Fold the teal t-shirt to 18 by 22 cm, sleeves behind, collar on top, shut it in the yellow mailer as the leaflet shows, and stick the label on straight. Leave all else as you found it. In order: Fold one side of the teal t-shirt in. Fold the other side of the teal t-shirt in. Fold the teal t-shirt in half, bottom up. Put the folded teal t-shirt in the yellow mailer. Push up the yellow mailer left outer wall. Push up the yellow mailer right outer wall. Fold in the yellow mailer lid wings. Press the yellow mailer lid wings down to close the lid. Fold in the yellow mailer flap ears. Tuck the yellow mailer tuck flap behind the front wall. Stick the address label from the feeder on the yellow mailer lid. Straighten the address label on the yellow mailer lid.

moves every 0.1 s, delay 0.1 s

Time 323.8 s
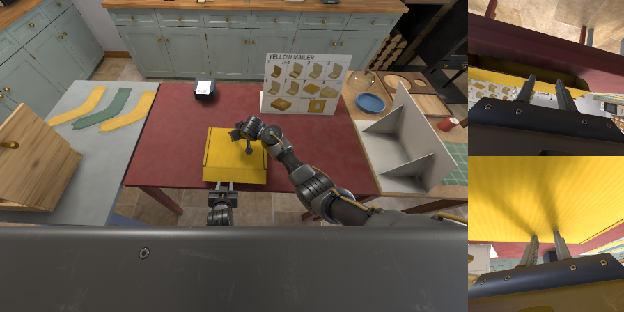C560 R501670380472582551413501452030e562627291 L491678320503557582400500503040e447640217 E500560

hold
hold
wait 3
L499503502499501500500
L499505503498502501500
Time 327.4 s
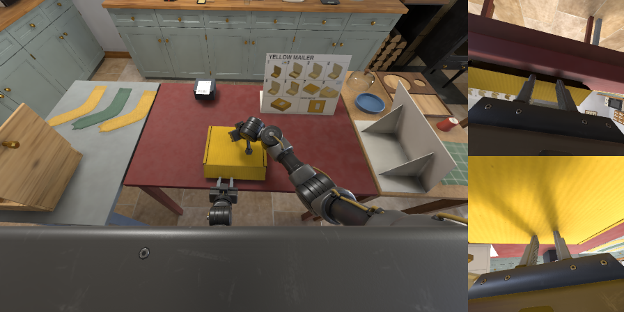C560 R501671381472580552412501452030e563628292 L491683327504550587400499505040e444641224 E500560

Le489503516
L499501506499499500500e491503515
L499503503492499500500
L499504501487499500500
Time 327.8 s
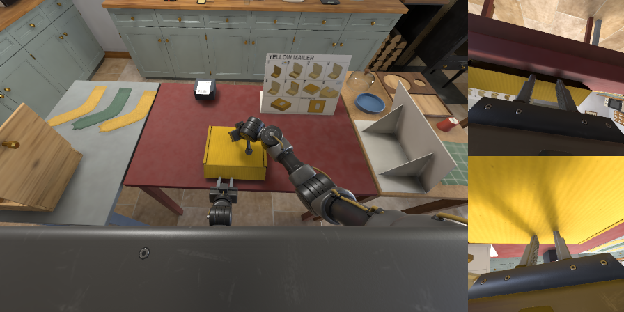C560 R501671381472580552412501452030e563628292 L491683327504551586400500505040e441642228 E500560

L499504501485500501500
L499503501485500501500
L499501501484499501500
L499499501485499501500
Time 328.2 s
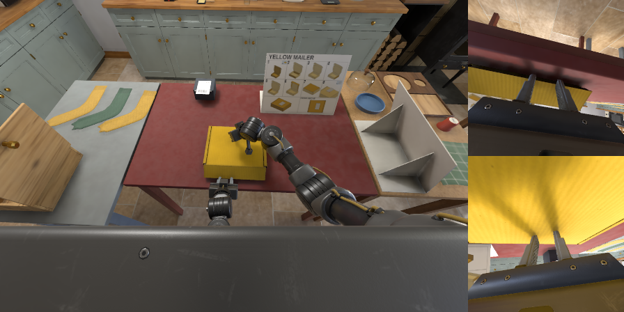C560 R501670381472580552412501452030e563628292 L491684327504568573400500505040e444642230 E500560

L499496503486500501500
R501510498 L500495504489500500500
L501495504492500500500
L501496505
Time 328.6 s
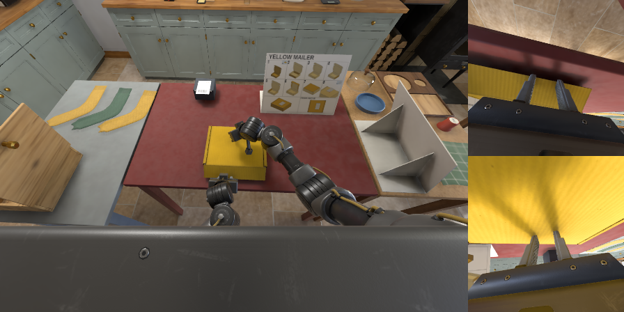C560 R501670380472581552412500452030e563628291 L490682327503581559400500505040e452641237 E500560

L500496505500500500500
L500497505
hold
hold
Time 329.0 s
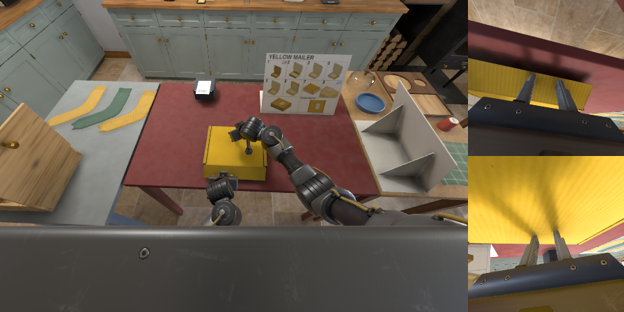C560 R501670380472581552412500452030e563628291 L491680329503580559400500505040e453641238 E500560

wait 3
L500501502
hold
hold
L499503503504499500500
L499505504508499500500
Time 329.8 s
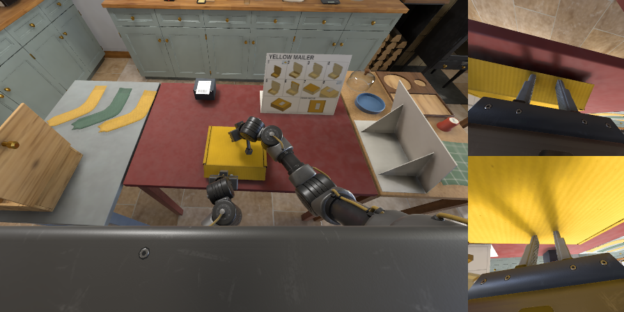C560 R501670380472581552412500452030e563628291 L491680329503580560400500505040e453641238 E500560

L499506505510500500500
L499507506509500500500
L499508508509500501500
R501511498 L499509509509500501500
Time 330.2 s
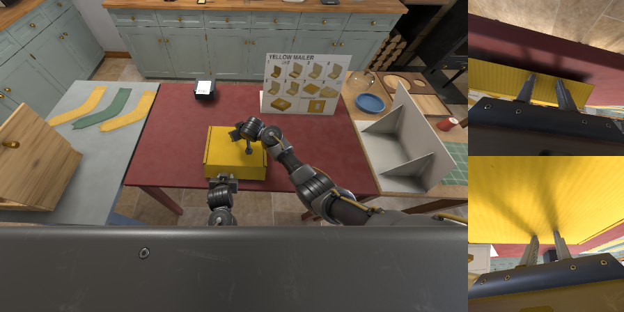C560 R501671381472580552412501452030e563628292 L491681330504571571400501505040e448642234 E500560

L499508509509500500500
L499507509509500500500
L499507510509500500500e492501504
L499507511508500501500e493501506
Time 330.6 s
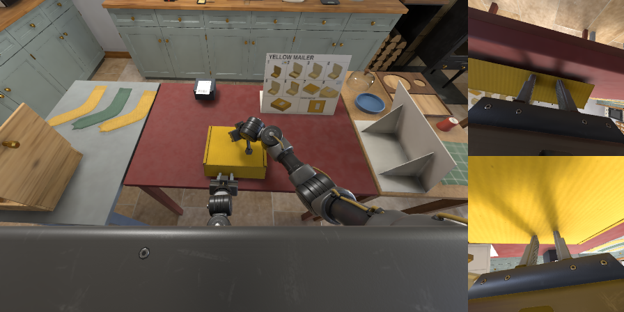C560 R501671381472580552412501452030e563628292 L491683332505558581400501505040e443642232 E500560

L499506511508500501500
L499506511508500500500
L499504511508500500500
L499503511508500500500
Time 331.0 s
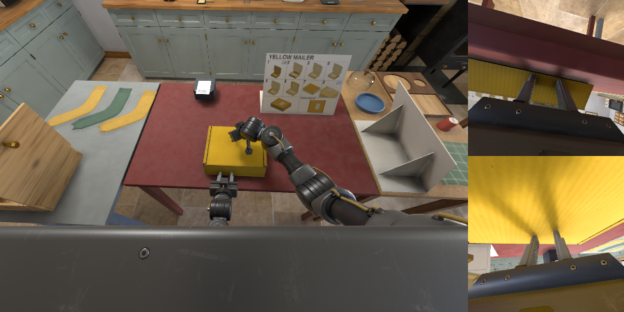C560 R501670381472580552412501452030e563628292 L491684334505549587400500505040e442643233 E500560

L500502510507499500500
L500502510505499500500
L500501510504500500500
L499502509503500500500
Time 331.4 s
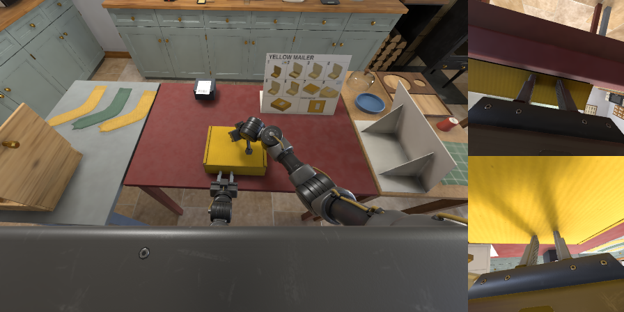C560 R501671381472580552412501452030e563628292 L491684335505541591400500506040e441643234 E500560

hold
L500501508
hold
hold
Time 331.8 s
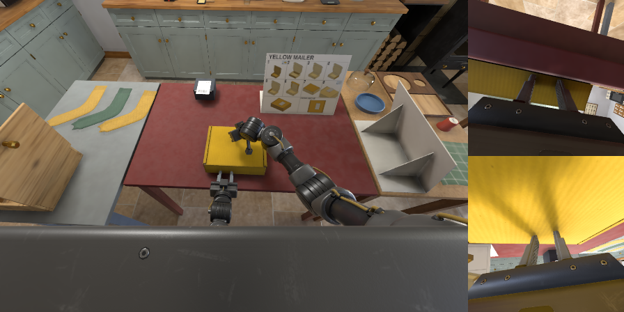C560 R501671381472580552412501452030e563628292 L491685336505540592400500506040e441643234 E500560

hold
L500500508
hold
L499500509
L499500510
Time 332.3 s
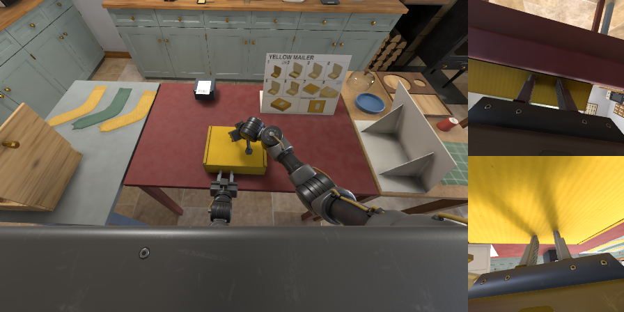C560 R501671381472580552412501452030e563628292 L491684336505540592400500506040e442643234 E500560

L499500510
L500501509
L500500509
L500500510
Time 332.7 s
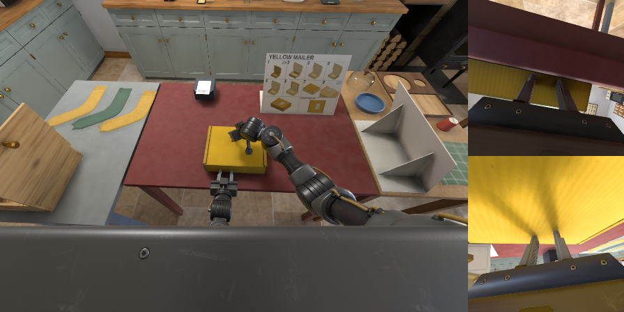C560 R501670381472580552412501452030e563628292 L491685337505540591400500506040e442643235 E500560

hold
hold
hold
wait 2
L500500508
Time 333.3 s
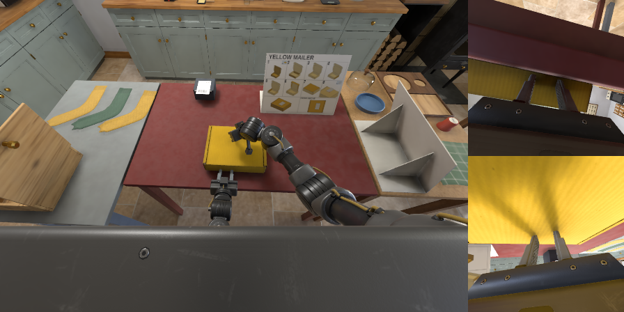C560 R501670381472580552412501452030e563628292 L491685337505540591400500506040e442643235 E500560

L500500509
hold
L499500508
hold
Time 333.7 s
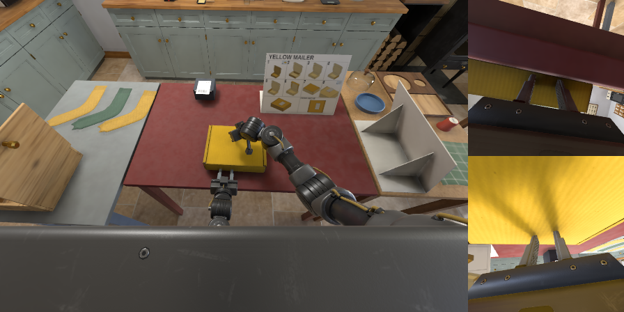C560 R501670381472580552412500452030e563628292 L491685338505540591400500506040e442643236 E500560

hold
L500499507
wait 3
L499500505
L499500502
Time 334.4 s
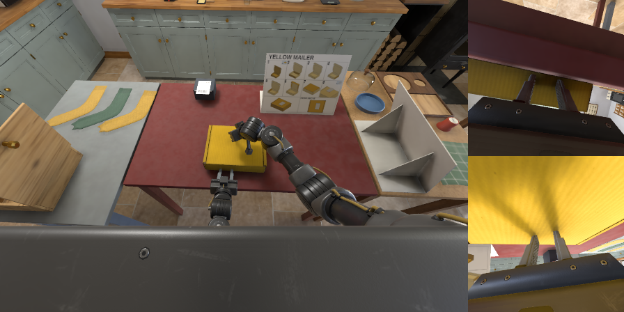C560 R501671381472580552412501452030e563628292 L491684338505540591400500506040e442643236 E500560

L499500498
L500499494
L500497491
R500510498 L500495490
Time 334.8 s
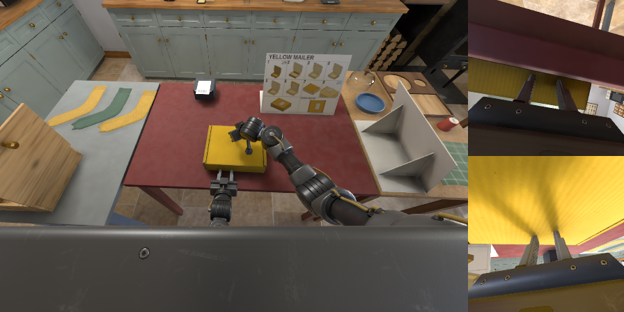C560 R501671380472581552412500452030e563628291 L491684335505540592400500505040e441643233 E500560

L500495490
L500496491
L499497495
hold
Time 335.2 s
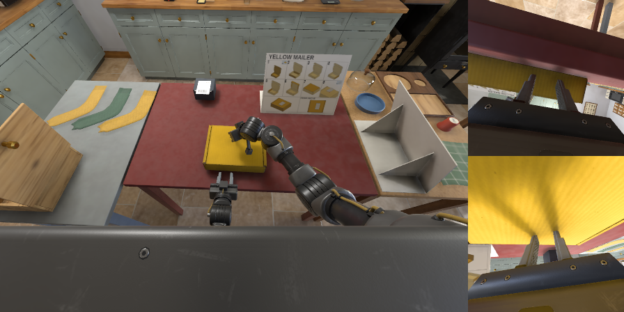C560 R501670380472581552412501452030e563628291 L491681331505540592400500505040e441642230 E500560

hold
hold
R500508498 L500496499501500502500
R500505498 L499492496501501504500
R500503498 L498489495501502505500
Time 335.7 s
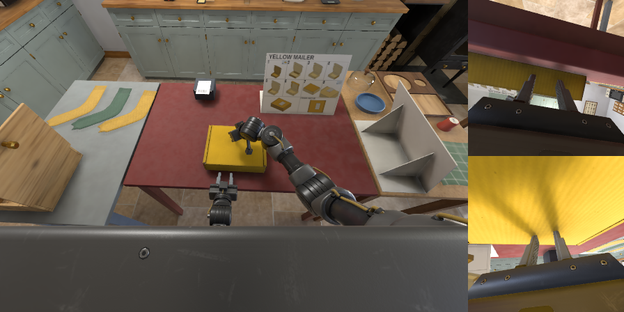C560 R501670380472581552412501452030e563628291 L491680331504539592400498505040e441642229 E500560

R501500497 L497489495501502505500
R501497497 L495488495502502506500
R501494498499500500497 L494487495502502506500
R501491499 L493486496502501506500e492499499
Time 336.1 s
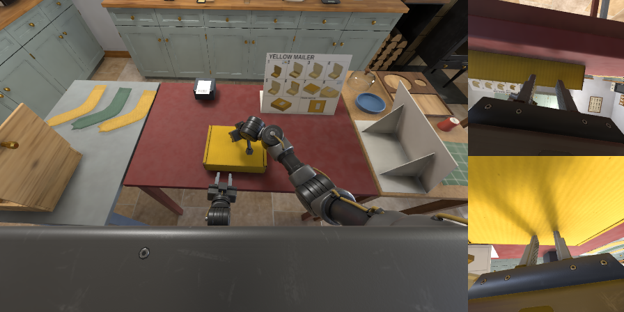C560 R502670379473582550413501452030e562628290 L489675328504538593401490508040e439642227 E500560

R501491498 L493486497501501506500
R502491498 L491486498502502507500
R502491497 L491486499502503507497
R504489496500497500500 L489485500503503509500
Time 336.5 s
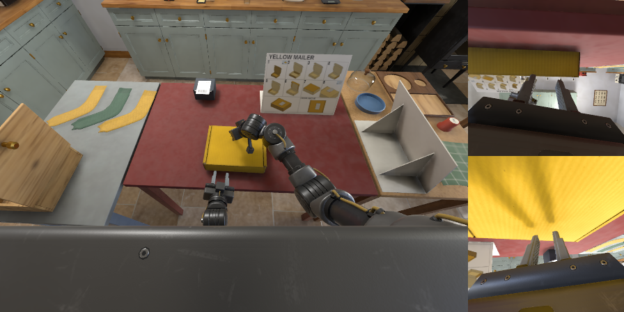C560 R502666378472582550413500452027e562628290 L486670327503536593403480511040e435642226 E500560

R507489494500494500500 L487484501503503512500
R512488491499492499497 L484482502504504514500
R518487488499491499500 L482481504504505515497
R523486486499491499500 L478481506504505516500
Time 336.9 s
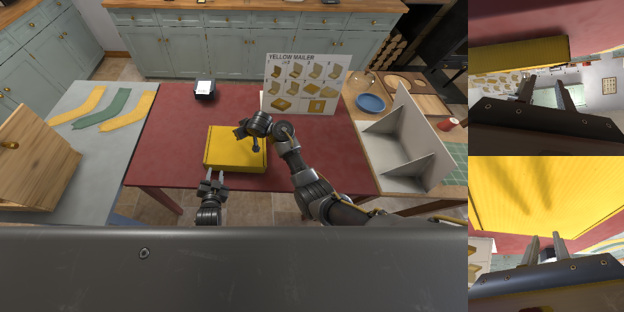C560 R507660374468582547418500443024e560630287 L479662328502531595409461515034e428642226 E500560

R525487484499491499500 L477482507504505515500
R517492489499494499500e498497505 L485488504503503510500
Re518494513 L494495502
Re530491517
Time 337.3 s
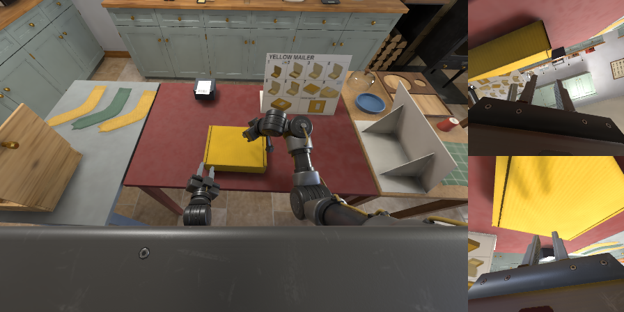C560 R514657370465583544423501436024e558630286 L473657330502528596417447518034e422641228 E500560

Re532490516
Re532488517
Re532486517
Re530484517
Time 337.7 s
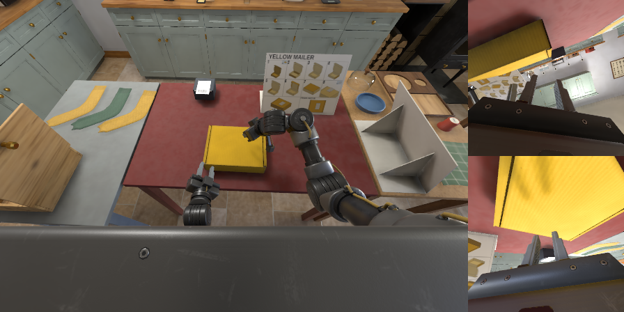C560 R514657370465583543423501436024e573625294 L473656330502528596417447517034e422641228 E500560

Re529482517
Re527480517
Re525479517
Re523477517
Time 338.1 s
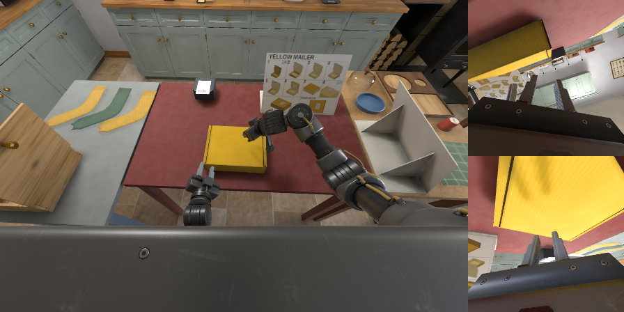C560 R514657370465583543423501436024e582619299 L473656330502528596417447517034e422642228 E500560

Re521475518
R504498497499498500500e521477515 L497499501501501502500
R515495490499495500500e526483505 L488494505502503508500
R525492483499492500497 L480489509503504513497
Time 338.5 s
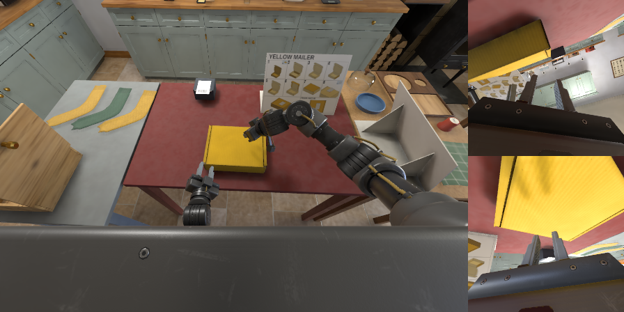C560 R517656369464583542425501434024e594608306 L471656330503527596420443518034e419641228 E500560

R529493479499490499500 L478489511504505516500
R529495478499490499500 L479493514505505517500
R528496478498490499500 L479495522505505516500
R528497477498490499497 L479497529504505516500e472493527
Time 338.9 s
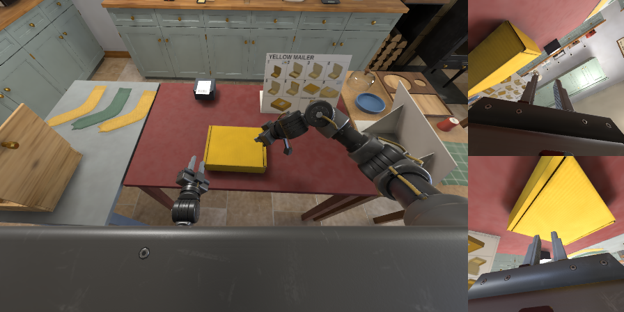C560 R529654360460584535435501424021e607606302 L462652337504521598436425519031e409639234 E500560

R529498477499490499500 L479497535504505516500
R528499476499490499500 L481497538504505516500
R526499475498490499500 L483497540504505515500
R523498476499491499500 L486498539503505515497
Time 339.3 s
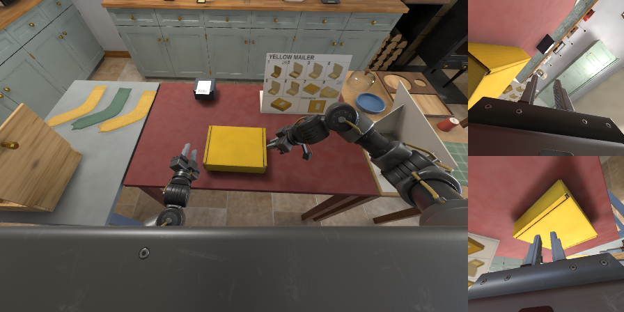C560 R540653350457586528446500416018e619603295 L454651352507517598456412518031e400636247 E500560

R519499478499491499500 L489499538503505514497
R515500480499492500497e519489490 L494500535503505513500
R513500482499493500500 L496500533503504511500
R512499483499495500496 L498501532503503510500
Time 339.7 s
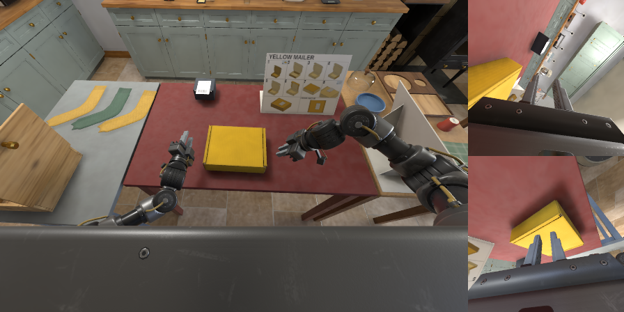C560 R547652341455586522456500410015e627598290 L451651367510514599475405516028e397633259 E500560

R510500484499496500500 L498502530502503509500
R509501485499496499500 L499503529502503508500
R508501486500496499500 L499505528502503508500
R506501486500496500500 L500505528502503508500e504493524
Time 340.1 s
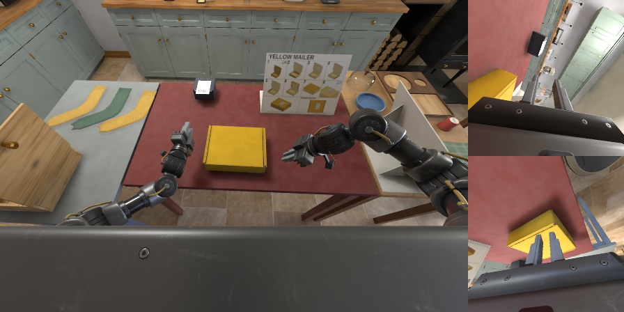C560 R551652336454587519461499408014e630597287 L450652378512512599486402514028e398631266 E500560

R506501487499496500500 L499505527501502508500
R504501489499496500500 L499505525501502507500
R503502490499497500500 L500506524501502507500
R501502491500497500500 L500504521502502506500
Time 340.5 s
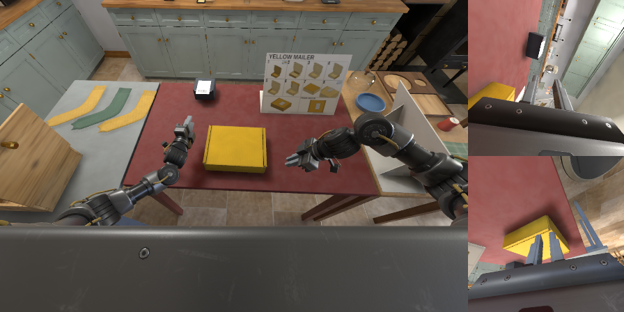C560 R553653331453587516466499406014e633596284 L450655389514511598497401512028e400629275 E500560

L500502512
L500501503
hold
hold
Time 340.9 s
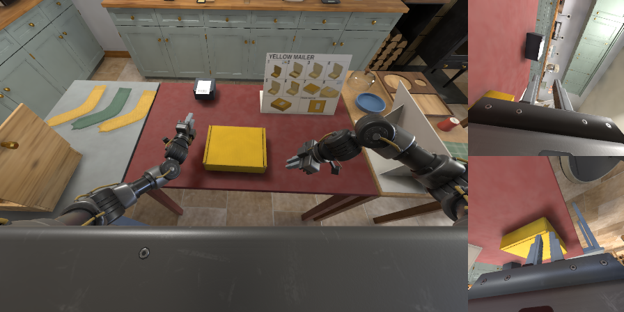C560 R553653329453587515468499405014e634596283 L450655393515510598502401510028e403628279 E500560

hold
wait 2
L500499499
hold
hold
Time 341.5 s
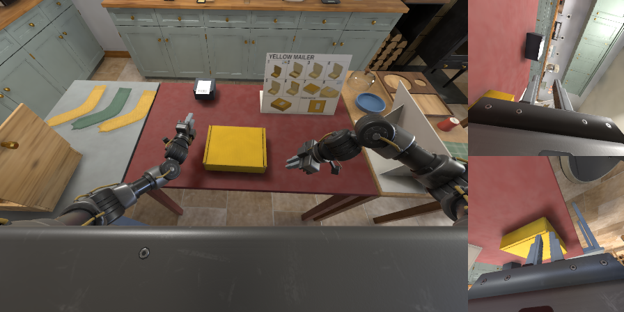C560 R553653329453587515468499405014e634596283 L450655393515510598501401510028e403628279 E500560

hold
B502500500
B511500500
B525500500
B539500500
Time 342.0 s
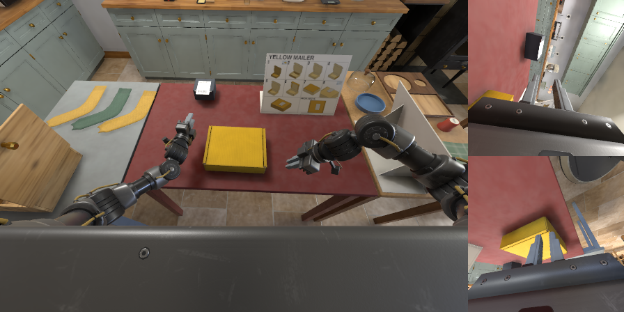C559 R553653330453587515468499405014e634596286 L450654394515510598501400510028e402628282 E500560

B551500500
B557500500
B559500500
B553500499
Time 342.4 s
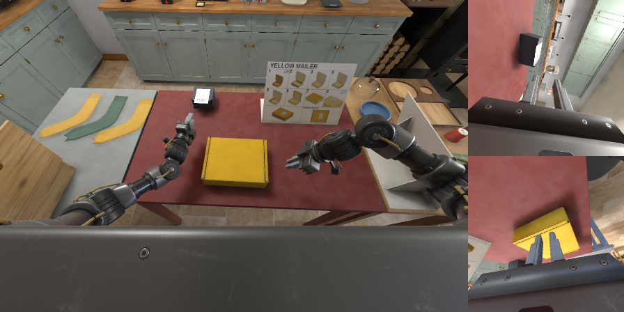C560 R553653329453587515468499405014e634596283 L450655393515510598501401510028e402628279 E500560

B545500499
B532500500
B517500500
hold
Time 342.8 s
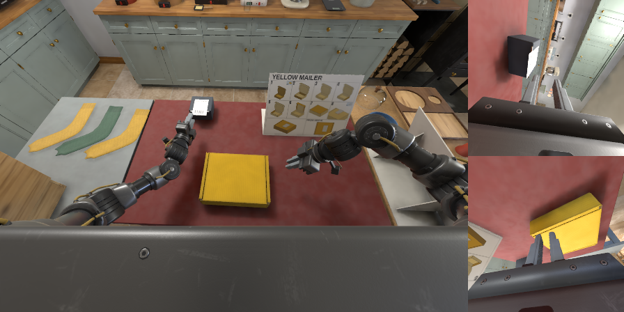C560 R553654328453587514468498405014e634596282 L450656393515511598501401511028e402628278 E500560

hold
hold
hold
hold
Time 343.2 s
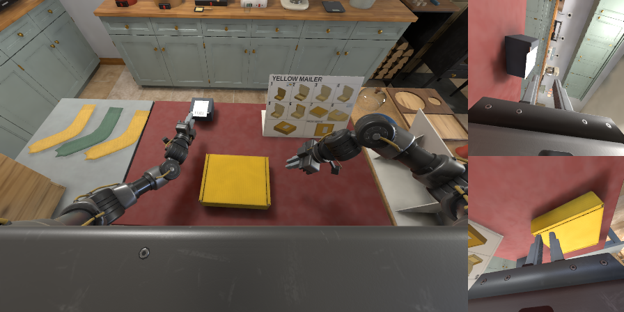C560 R553653329453587515468499405014e634596284 L450655394515510598501400510028e403628280 E500560

L501508504500500500497
L503512505501500500500
L504515506502500500496
L504516508502500500500
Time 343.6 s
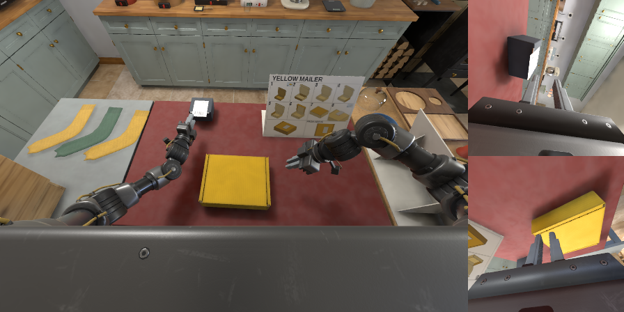C560 R553653329453587515468499405014e634596283 L451659395515509598501400509024e407629280 E500560

L504517509502501500500
L503517510502501500497
L502515510
L503513509501500499500
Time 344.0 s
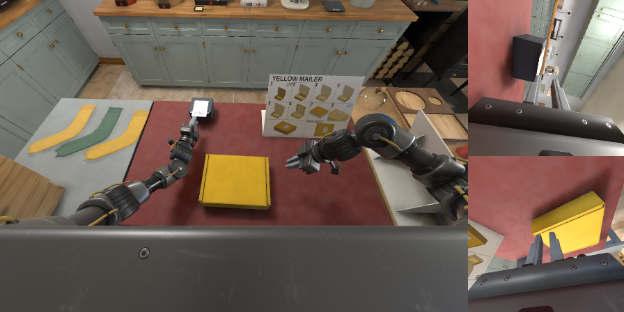C560 R553653329453587515468499405014e634596283 L452665398516506598501400506021e415629283 E500560

L502510509502500499500
L502509508
hold
L500502502500499500500
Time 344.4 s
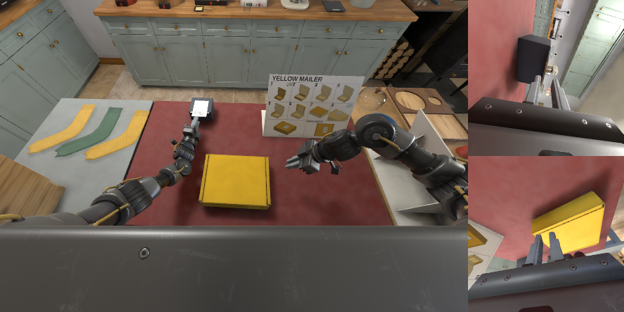C560 R553653329453587515468499405014e634596283 L453670402516504599500400504021e423629287 E500560

hold
hold
hold
L501500506501500500497
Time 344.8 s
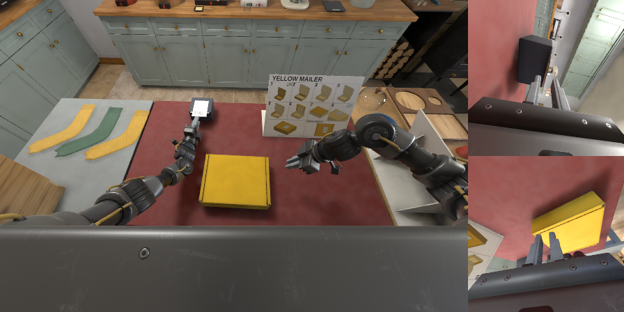C560 R553653329453587515468499405014e634596283 L453670403515504599500400504021e424629287 E500560

L502500512
L502500515502500500500
L502501514502500500497
L502500511
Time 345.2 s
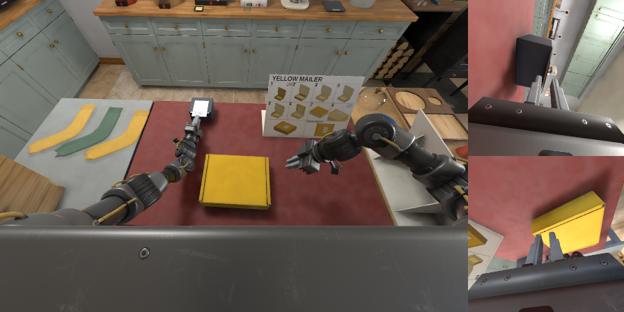C560 R553653329453587515468499405014e634596283 L453670407516501599500400501015e433625293 E500560

L502500509
L501500508
L502500507
hold
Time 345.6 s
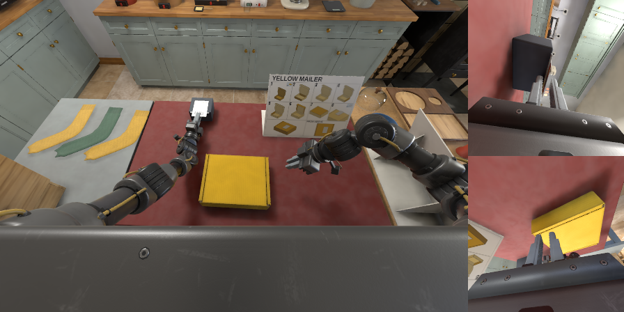C560 R553653329453587515468499405014e634596283 L454670411516501599500400501015e441621299 E500560

L501501501499500501497
hold
L499500500500500500500
hold
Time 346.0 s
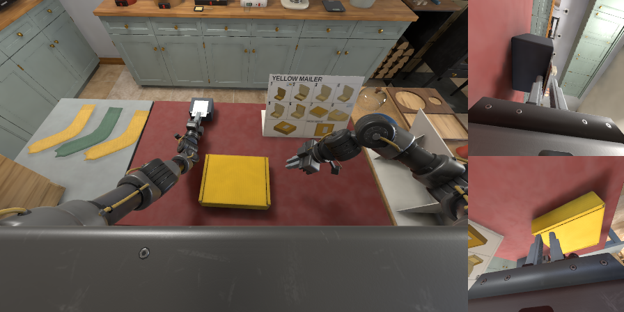C560 R553653329453587515468499405014e634596283 L454670412516502599501400501012e441621299 E500560

hold
hold
L500499500500500500497
hold
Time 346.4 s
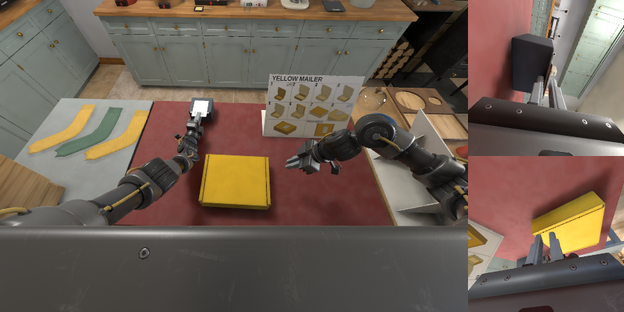C560 R553653329453587515468499405014e634596283 L454670412516501599501400501009e442620300 E500560

L499500500500500500497
hold
L501500500500500500497
hold
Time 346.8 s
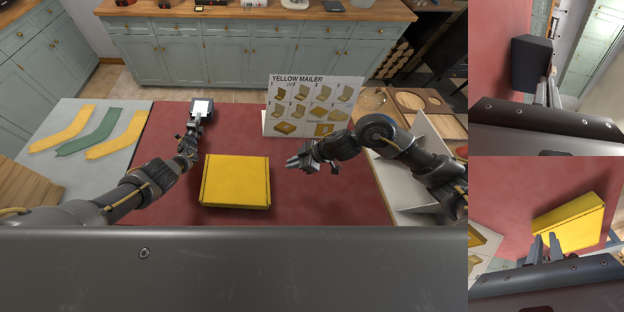C560 R553653329453587515468499405014e634596283 L454669412516501599501400501000e442620300 E500560

hold
hold
L500500499
L500499499e488507493
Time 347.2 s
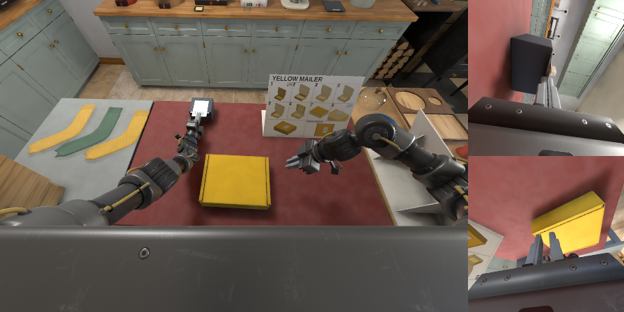C560 R553653329453587515468499405014e634596283 L454669412515501599500400501000e442620300 E500560

L500498498e484509491
L500497497e484508491
L500497497e486507491
L499496498e487505493
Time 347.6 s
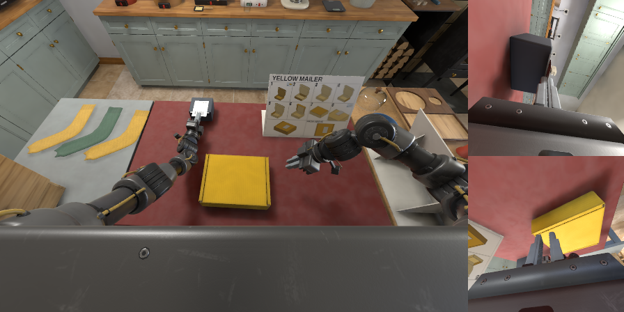C560 R553653329453587515468499405014e634596283 L454669411516501599501400501000e437623297 E500560

L500496498e489504494
L500495498e488504494
L500494497e488503494
L499495496
